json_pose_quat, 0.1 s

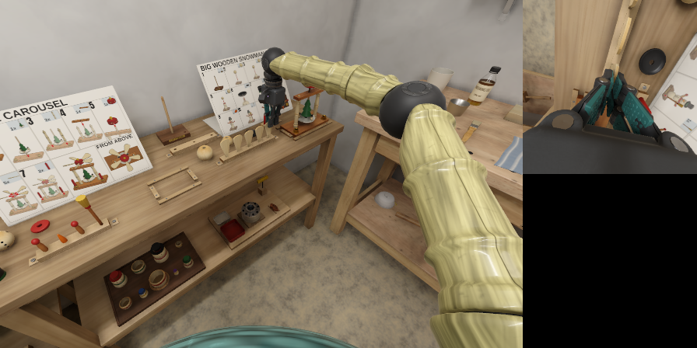R 974 -2 907, 0 0 -100, 75 66 0, 3. Base. Head 3 43. Camera 133 3 1392, 73 3 -68, 5 -100 0
{"arm": {"position": [0.974, -0.002, 0.907], "rotation": [0.002, 0.412, 0.911, 0.001], "gripper": 0.003}, "base": [0.000, 0.000, 0.000], "head": [0.045, 0.747]}

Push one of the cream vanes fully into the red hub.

{"arm": {"position": [0.974, -0.002, 0.911], "rotation": [0.003, 0.412, 0.911, 0.003], "gripper": 0.000}}
